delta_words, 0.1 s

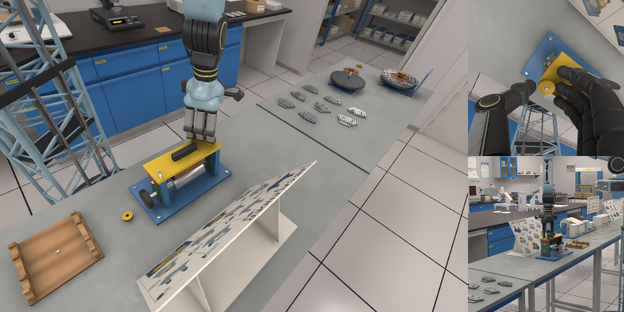R -45 450 540, 1 100 0, -21 0 -98, 33, tips 0 -29 176, 30 26 178, 0 27 178, -30 26 178. Camera 626, 7 71 70, 100 -9 0

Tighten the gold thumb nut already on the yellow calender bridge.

R away 1 tipaway 0 open 1t500500500i500500500m500500500r500500500
